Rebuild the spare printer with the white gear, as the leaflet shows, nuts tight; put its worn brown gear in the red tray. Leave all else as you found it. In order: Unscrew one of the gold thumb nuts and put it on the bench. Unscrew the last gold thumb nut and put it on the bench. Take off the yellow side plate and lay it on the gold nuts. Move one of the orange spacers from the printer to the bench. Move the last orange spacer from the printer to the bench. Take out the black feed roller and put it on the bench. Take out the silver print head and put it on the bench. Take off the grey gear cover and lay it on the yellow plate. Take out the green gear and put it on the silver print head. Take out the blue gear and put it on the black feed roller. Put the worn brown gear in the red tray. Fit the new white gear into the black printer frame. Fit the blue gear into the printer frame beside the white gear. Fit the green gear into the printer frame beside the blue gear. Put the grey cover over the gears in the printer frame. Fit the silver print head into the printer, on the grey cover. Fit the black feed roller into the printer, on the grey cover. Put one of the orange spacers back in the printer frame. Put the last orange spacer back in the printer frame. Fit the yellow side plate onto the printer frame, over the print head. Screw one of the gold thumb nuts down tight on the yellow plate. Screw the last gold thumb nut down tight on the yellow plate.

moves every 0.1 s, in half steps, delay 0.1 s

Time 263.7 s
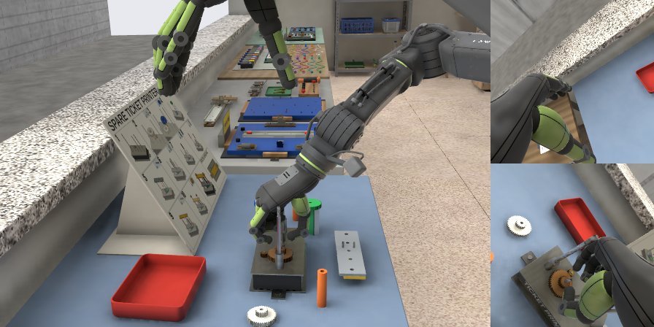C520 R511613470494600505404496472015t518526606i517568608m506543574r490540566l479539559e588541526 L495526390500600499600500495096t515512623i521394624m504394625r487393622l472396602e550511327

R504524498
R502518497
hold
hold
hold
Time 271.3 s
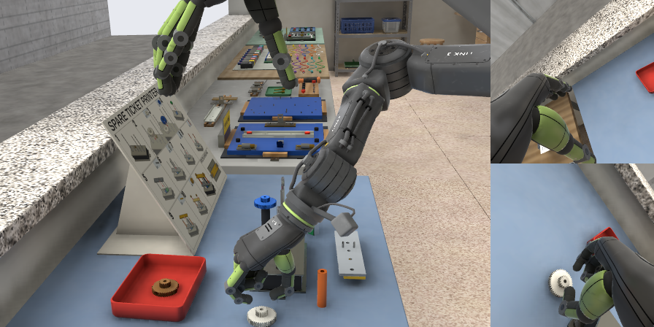C520 R502621437494600504404496472015t517526606i517568608m506543574r490541566l479539560e563546505 L495526390500600500600500495096t515512623i521394624m504394625r487393622l472396602e550511327

hold
R502510501
R502522501
R503524499
R501518498
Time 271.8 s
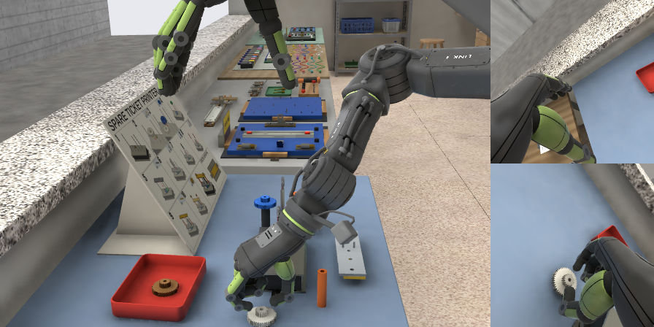C520 R502625437494600504404496472015t517526606i517568608m506543574r490541566l479539560e563547504 L495526390500600500600500495096t515512623i521394624m504394625r487393622l472396602e550511327

R501510498
R503502499
hold
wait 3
R502498501
Rt501500500
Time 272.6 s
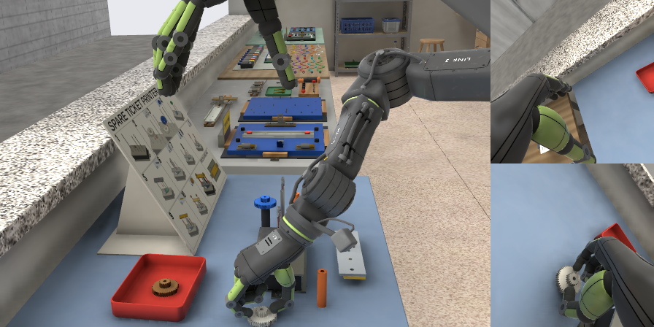C520 R502627437494600504404496472015t517526606i517568608m506543574r490541566l479539560e563549504 L495526390500600500600500495096t515512623i521394624m504394625r487393622l472396602e550511327

hold
hold
hold
hold
Rt500505500i501495500
hold
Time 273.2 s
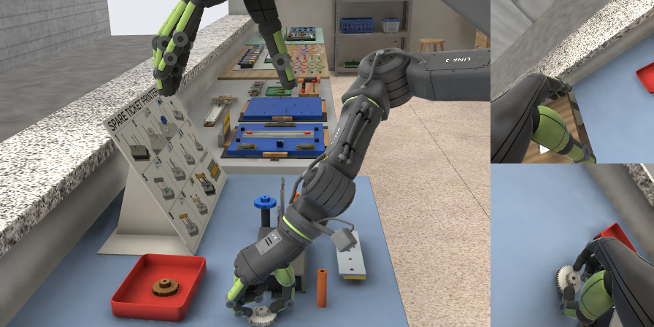C520 R502627438494600504404496472013t518527606i517567608m506543574r490541566l479539560e563549504 L495526390500600500600500495096t515512623i521394624m504394625r487393622l472396602e550511327

Ri501495500
Ri500495500
Rt500501500i500495500
Rt500497500i501495500
Rt500498500i500499500
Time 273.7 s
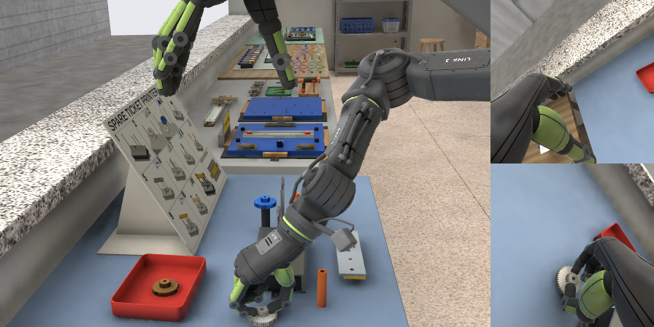C520 R502627438494600504404496472006t518531606i518560608m506543574r490541566l479539560e563549504 L495526390500600500600500495096t515512623i521394624m504394625r487393622l472396602e550511327

Rt500502499i500498499m500500499l500501499
Rt500506498i500497497m500500497r500500497l500501498
Rt501506498i501495497l501500497
R501486498m500500497r500500497l501500497
R501464498t500505498i501493497m500500497r500500497
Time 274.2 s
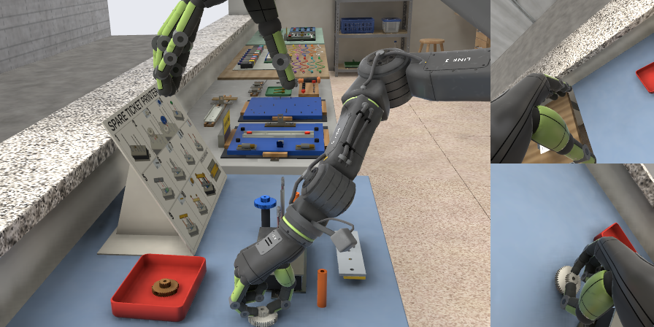C520 R502627438494600504404496472004t518532606i518559607m507543571r490541563l479539557e563549504 L495526390500600500600500495096t515512623i521394624m504394625r487393622l472396602e550511327

R500438500m500500497r500500497l501500498e501462506
R503420499m500500497l500500498e504450509
R501410498m500500497r500500497l500500498e506446509
R503410499
R504410509m500500497r500501497l500501498
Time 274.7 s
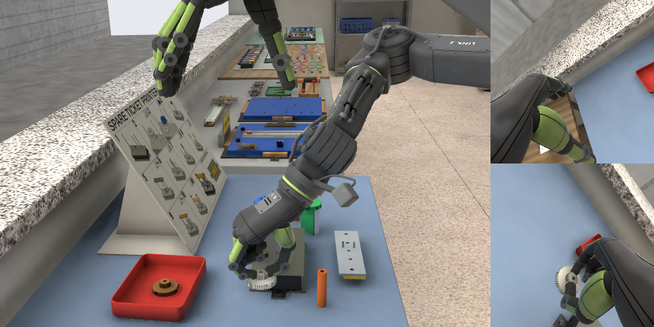C520 R502608438494600504404495472004t518533606i518559608m507543567r490540559l479539554e565539506 L495526390500600500600500495096t515512623i521394624m504394625r487393622l472396602e550511327

R512418533
R518426558
R525440578m500501498r499501499l500501499e564474556
R529450590e573482557
R530454593500500500500e579492555
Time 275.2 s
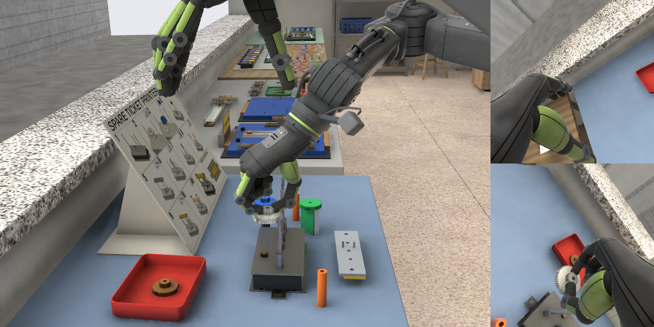C520 R506588452494600504404495472004t518533606i518559608m507544564r490542557l478541552e576529516 L495526390500600500600500495096t515512623i521394624m504394625r487393622l472396602e550511327

R524470583m500501499r500501499l500501499e569502545
R520502564
R512528538
R506544513
R502550501
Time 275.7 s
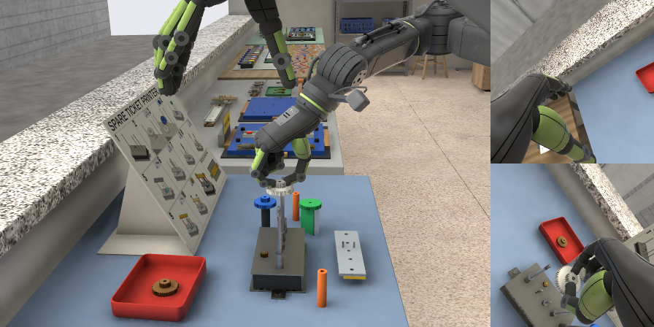C520 R511589470494600504404495472005t518533606i518559608m507545562r490543556l478542551e592532527 L495526391500600499600500495096t515512623i521394624m504394625r487393622l472396602e550511327

R502552497
R504552498
R503550499
R501548498e489514495
R502544497e489510495
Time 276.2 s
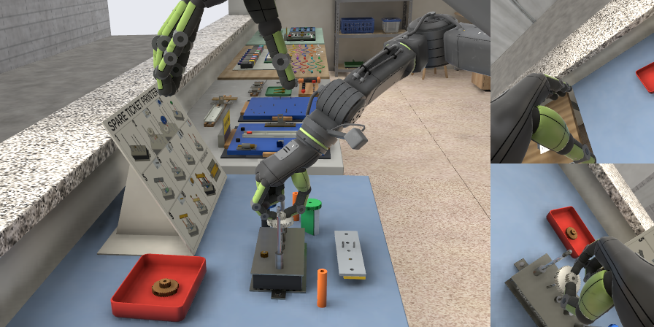C520 R511604470494600504404496472005t518533606i518559608m507545562r490543556l478542551e590537527 L495526390500600499600500495096t515512623i521394624m504394625r487393622l472396602e550511327

R502530497
R501512498
hold
hold
hold
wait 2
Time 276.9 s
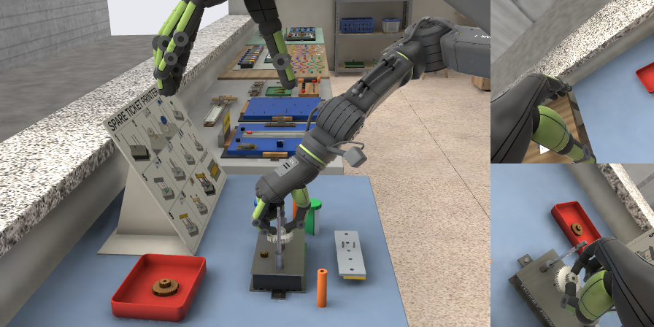C520 R511608470494600504404495472005t518533606i518559608m507545562r490543556l478542551e589538526 L495526390500600499600500495096t515512623i521394624m504394625r487393622l472396602e550511327

R502496497
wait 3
R503502499
R503506499501500503500
R503508499
R502506497
hold
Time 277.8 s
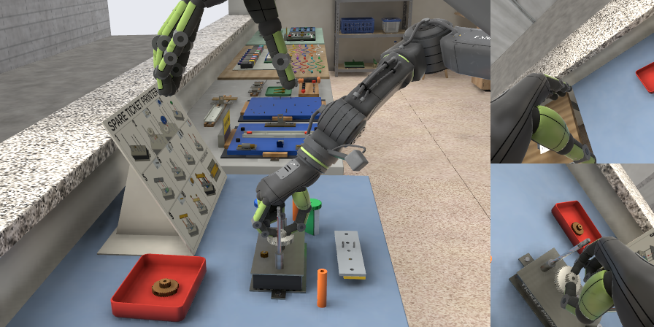C520 R511610470493600504404494472005t518533606i518559608m507545562r490543556l478542551e589539526 L495526390500600499600500495096t515512623i521394624m504394625r487393622l472396602e550511327

R501500498
hold
hold
R502510497
R502522497
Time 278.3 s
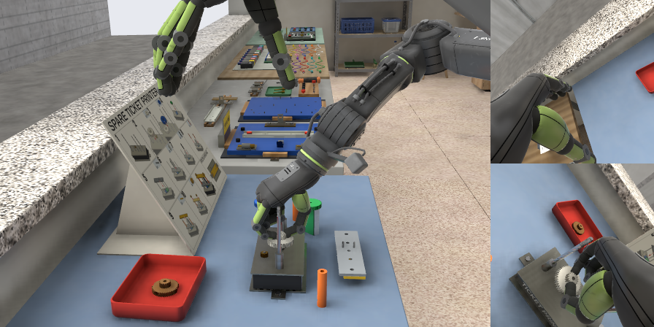C520 R511611470493600504404494472005t518533606i518559608m507545562r490543556l478542551e589539526 L495526390500600499600500495096t515512623i521394624m504394625r487393622l472396602e550511327

R503524499
R503522499
R501516498
R502510497
hold
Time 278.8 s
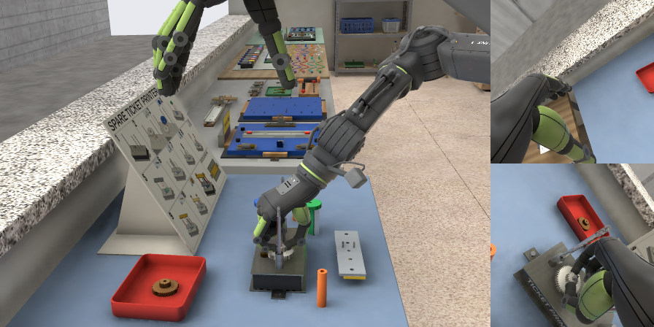C520 R511617470493600505404495472005t518533606i518559608m507545562r490543556l478542551e588542526 L495526390500600499600500495096t515512623i521394624m504394625r487393622l472396602e550511327

hold
hold
Rt500502499i501496499
Rt501500500i500499500
Rt500498500i500502500
Rt500495501i500504499
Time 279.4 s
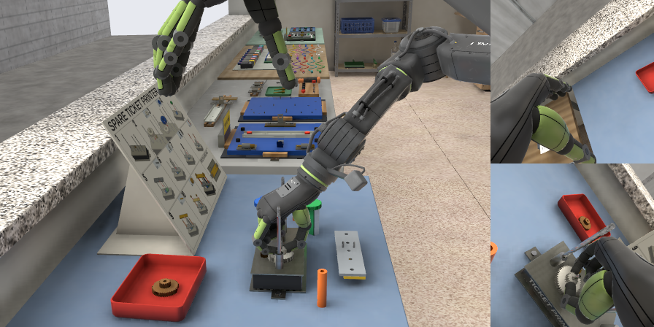C520 R511618470493600504404494472005t518532607i518560609m507545562r490543556l478542551e587543526 L495526390500600499600500495096t515512623i521394624m504394625r487393622l472396602e550511327

Rt499492501i499509499m500499503r500499502l500499501
Rm500499506r500497503l501497503
Rt499496500i499505500m500500507r500498506l500499504
Ri500501500m500500506r500499504l500499503
R501492498t499499499i500499500m500500505r500500503l501499506
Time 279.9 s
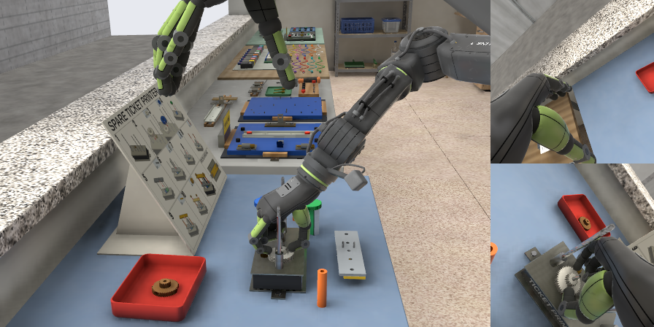C520 R511618470493600504404494472017t517525607i517569608m507545569r490540560l478540554e587542526 L495526390500600499600500495096t515512623i521394624m504394625r487393622l472396602e550511327

R501476498t500500499m500499504r500500502
R501458498t500501500m500499503r500500502
R503448499r500500502
R503448499r500500502e504472500
R503458499r500500502e501478498
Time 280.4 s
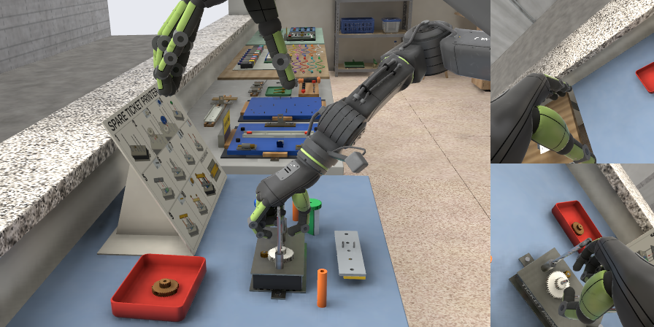C520 R511608470493600504404494472015t517525607i517568608m507543574r490540564l479539559e589538527 L495526390500600499600500495096t515512623i521394624m504394625r487393622l472396602e550511327

R502472497r500500502
hold
R501494498
hold
hold
Rt500500501i500501502m500500501
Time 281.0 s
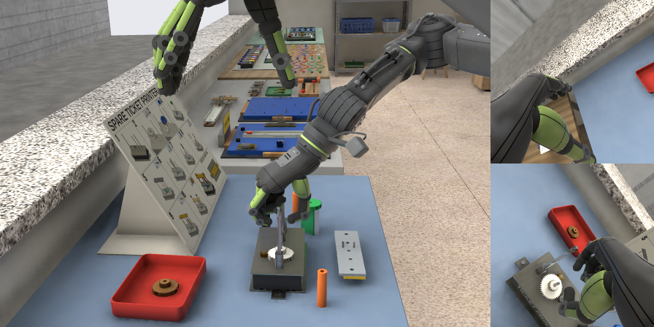C520 R511604470493600504404494472015t517525607i517568608m507543574r490540566l479539559e590536527 L495526390500600499600500495096t515512623i521394624m504394625r487393622l472396602e550512327

Rt501494508i499509511m499501512r500499505l500500501
Rt500481516i500523517m498509532r499501525l501498514
Rt500469516i502530514m498538547r496527550l499510538
Rt501469508i504524506m498560538r497558550l493541547
Rt498481501i504512501m499553519r498559530l491562530
Rt498491498i503507499m500527502r501537508l494552507
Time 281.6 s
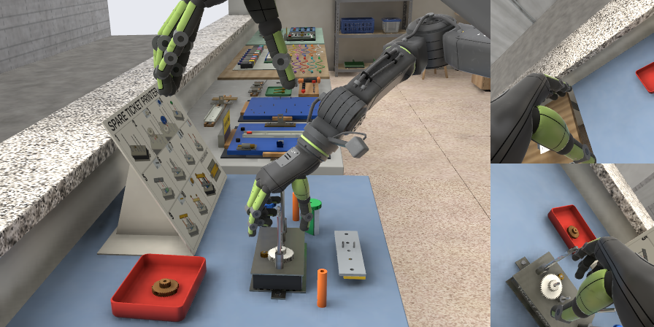C520 R511604470493600504404494472076t517496625i518599626m504575622r487562616l478547597e590536527 L495526390500600499600500495096t515512623i521394624m504394625r487393622l472396602e550512327

Rm500510499r501518498l499528494
Rr500510498l501510496
R502486497t500512501i500488501m500488500r500493498l501485504
R502464497t500511501i500484501m500487500r500490499l500494503
R500438500t500515501i500486501m500488500r500489500l500493503
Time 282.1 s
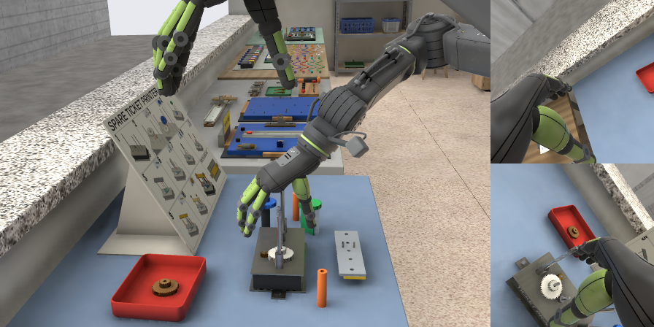C520 R511604470493600504404494472096t515490624i521603625m504603625r488603622l472599605e590536527 L495526390500600499600500495096t515512623i521394624m504394625r487393622l472396602e550512327

R501420503501502498500t500512500i500489500m500488500r500488500l500493501
R500424523504508500500t499513500i500495500m500488500r500488500
R496446556509516501500t500505500i500496500m500495500r500490500
R491470584513522498500t500504500i500496500m500496500e519486507
R489484599515526498500i500499500m500499500
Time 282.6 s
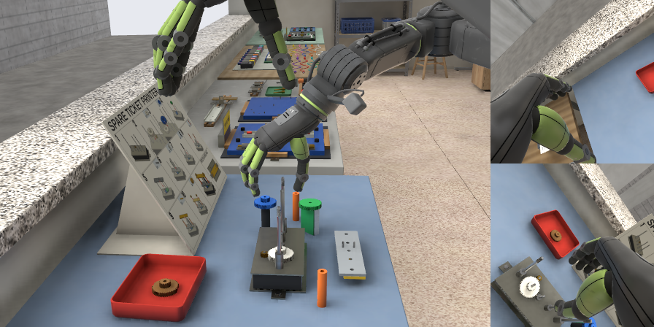C520 R510587476493599508403495478059t515510624i521585626m504583625r488583622l473583609e595531528 L495526390500600500600500495096t515512623i521394624m504394625r487393622l472396602e550512327

R488492600517528499500t500506500i500497500m500498500
R489498601515530498500t500501500i500499500
R490504593515526498500t500505500i500496500m500498500
R493520576513522498500t500499500i500499500m500499500
R496534549508514498500
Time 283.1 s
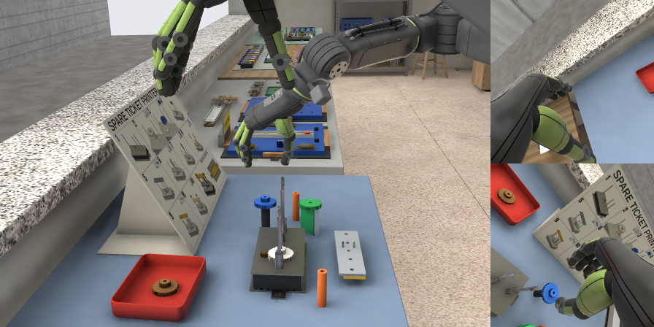C520 R507585504500597523400499504053t515513625i521582626m504581625r488581622l472583609e598531530 L495526391500600499600500495096t515512623i521394624m504394625r487393622l472396602e550511327

R498544522
R501550503502502501500e490504496
R502550497e489504495
R500546496e486514496
R502544497e486516496
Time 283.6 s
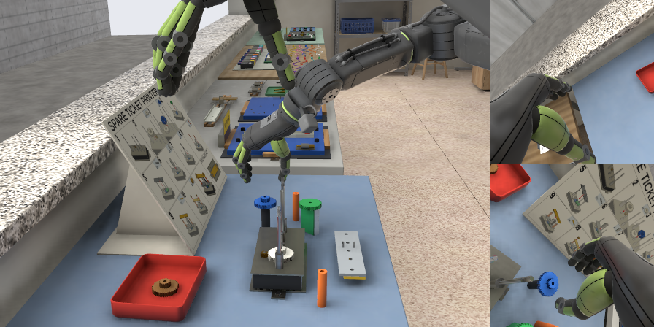C520 R506599511502597526401499511053t515513624i521581626m504581625r488581622l472583609e596535530 L495526390500600499600500495096t515512623i521394624m504394625r487393622l472396602e550511327

R503530499
R504514498
hold
R502494497
hold
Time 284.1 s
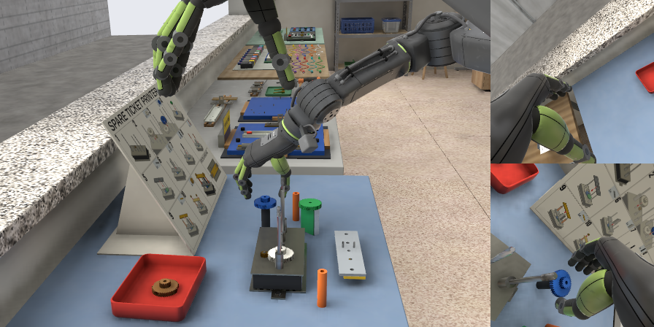C520 R506605511502597526401499511053t515513624i521581626m504581625r488581622l472583609e595536529 L495526391500600499600500495096t515512623i521394624m504394625r487393622l472396602e550511327

hold
R501510498
R501522498
R503524499501500498500
R503518499
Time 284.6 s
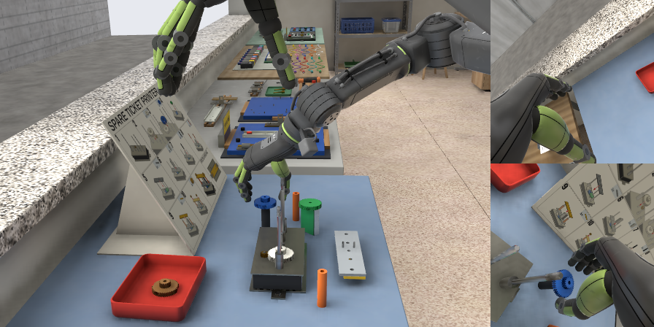C520 R506608511502597526401499511053t515513624i521581626m504581625r488581622l472583609e595537529 L495526390500600499600500495096t515512623i521394624m504394625r487393622l472396602e550511327

R501508498
hold
hold
Rt500505500i500495500m500495500r500495500l500495500
hold
Ri500495500m500495500r500495500
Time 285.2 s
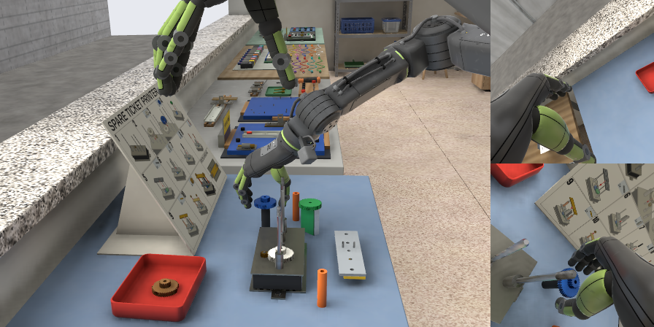C520 R506610512503596526401500511049t515515625i521579626m504578625r488579622l472581609e594538529 L495526390500600499600500495096t515512623i521394624m504394625r487393622l472396602e550511327

Rt500504500i500495500m500495500r500495500l500496500
Rt500504500i500494500m500495500r500495500l500495500
Rt500504500i500494500m500495500r500495500
Rt500499500i500494500m500498500r500495500l500495500
Rt500503499i500498499r500494500l500494500
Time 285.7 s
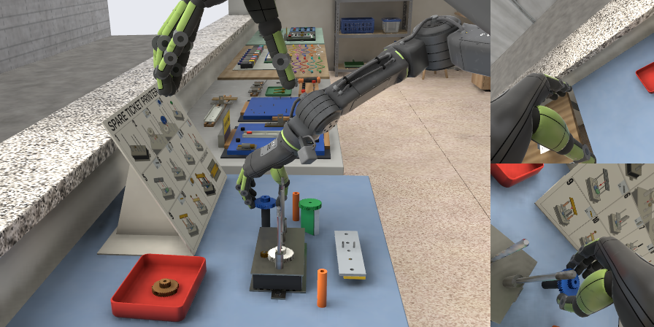C520 R506610512503596526401500511038t515519625i521572626m504572625r488572622l472574609e594538529 L495526390500600499600500495096t515512623i521394624m504394625r487393622l472396602e550511327

Rt500510498i500497499
Rt501517497i500495499m500497499
R502494497i500493499
R502476497i500491498m500494498r500499500l500499500
R501454498m500493498
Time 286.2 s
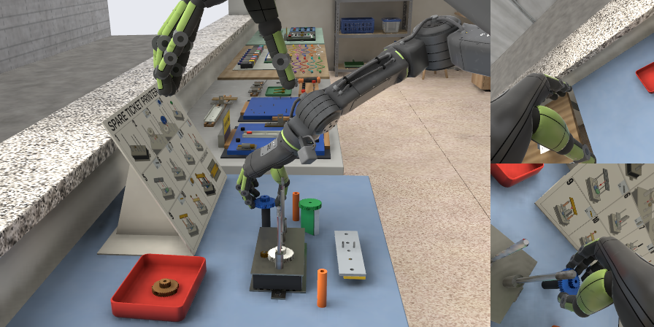C520 R506610511503596526401500511036t515522624i521572626m504573626r488566622l472568609e594537529 L495526390500600499600500495096t515512623i521394624m504394625r487393622l472396602e550511327

R503432499i499490498l500499500
R504416498t501514497i499491498
R504412490e509472501
R506420475e499474497
R510442445500500500500e486478492
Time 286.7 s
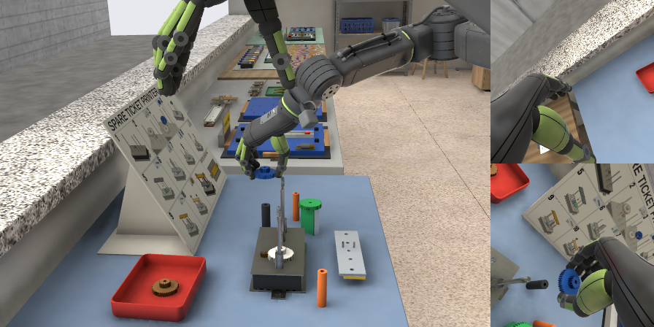C520 R506592511502596526401500511035t515521624i521571625m503572625r488565622l472567609e597533530 L495526390500600499600500495096t515512623i521394624m504394625r487393622l472396602e550511327

R514468415e472480485
R518486398e460486480
R517492396e453482474
R518500401
R518510413500500500500
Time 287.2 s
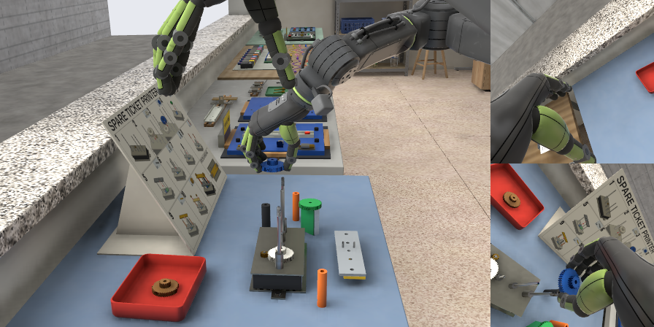C520 R510584486502596526401499511035t515521624i521571625m503572625r488565622l472567609e587527524 L495526390500600499600500495096t515512623i521394624m504394625r487393622l472396602e550512327

R513526440
R507544469
R503550488
R502550497
R503550499e490516496
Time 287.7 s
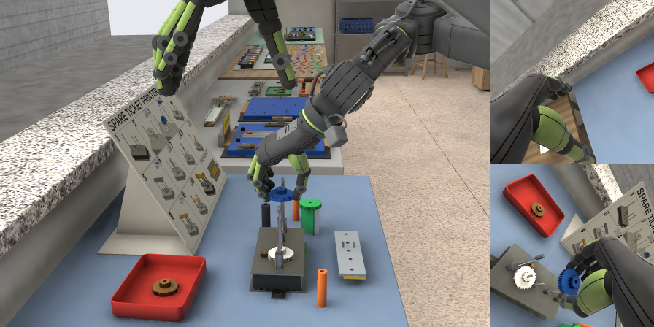C520 R512593475502596526401499511035t515521624i521571625m503572625r488565622l472567609e581529521 L495526390500600499600500495096t515512623i521394624m504394625r487393622l472396602e550511327

R503548499
R501542498
R501536498
R503520499
hold
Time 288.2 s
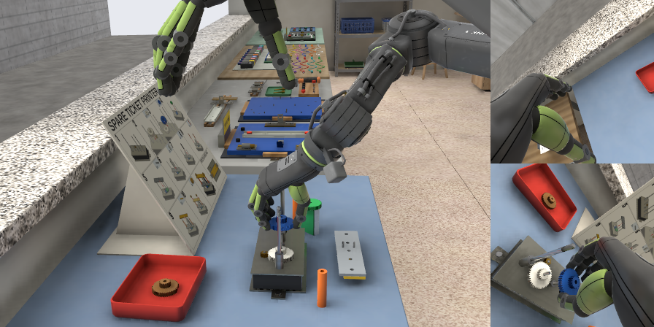C520 R512606475502596526401499510035t515521624i521571625m503572625r488565622l472567609e579534519 L495526390500600499600500495096t515512623i521394624m504394625r487393622l472396602e550511327

hold
R502496497
hold
R501502498
R501508498
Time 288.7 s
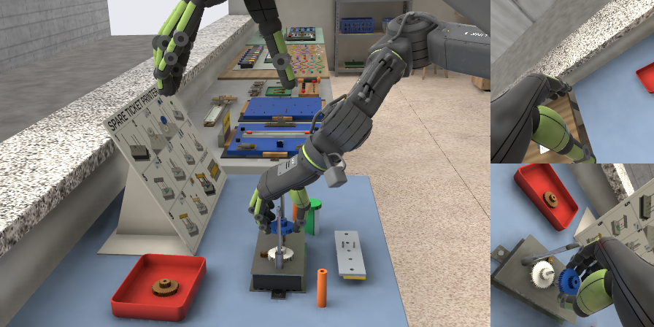C520 R512607475502596526401499511035t515521624i521571625m503572625r488565622l472567609e579535519 L495526390500600499600500495096t515512623i521394624m504394625r487393622l472396602e550511327

R501510498
R501506498
R501502498
hold
hold
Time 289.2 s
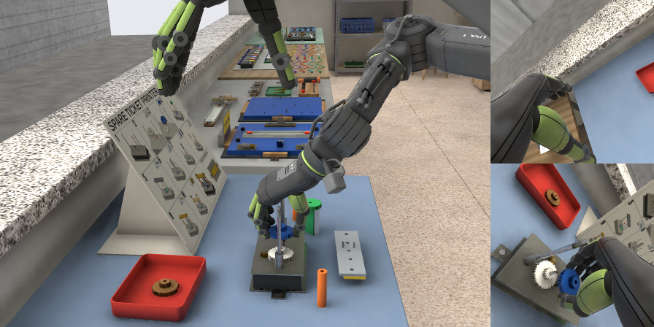C520 R512609476502596526401499511035t515521624i521571625m503572625r488565622l472567609e578536519 L495526390500600499600500495096t515512623i521394624m504394625r487393622l472396602e550511327

R502512497
R502524497
R503520499
R503512499
R501506498
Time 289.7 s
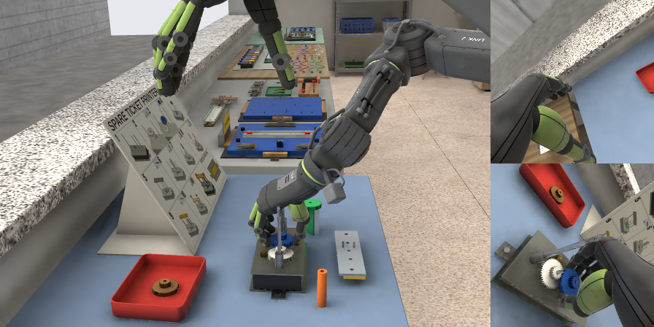C520 R512614475502596526401499511035t515521624i521571625m503572625r488565622l472567609e577538519 L495526390500600499600500495096t515512623i521394624m504394625r487393622l472396602e550511327

hold
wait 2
R503498499t500507499i500496499m501497499
Rt501500500i500499500m500499500
Rt500498500i500502500m500502500r500502500l500502500
Rt500496500i500504500m500504500r500505500l500505500
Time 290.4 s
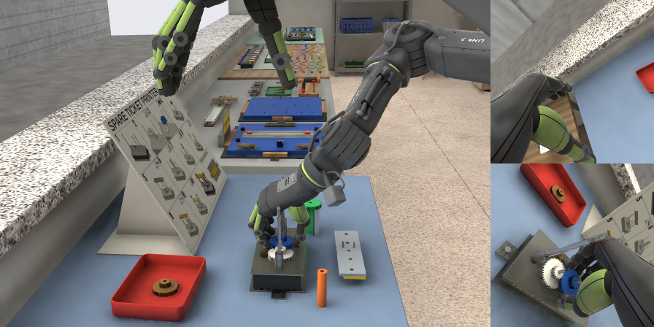C520 R512614475502596526401499511037t515519624i521571625m504572625r488565622l472567609e577539519 L495526390500600499600500495096t515512623i521394624m504394625r487393622l472396602e550511327

Rt500492500i500510500m500510500r500513500l500513500
Rt500493500m500508500r500513500l501512500
Rt500496500m500505500r500511500l501510500
Ri500501500l500505500
hold
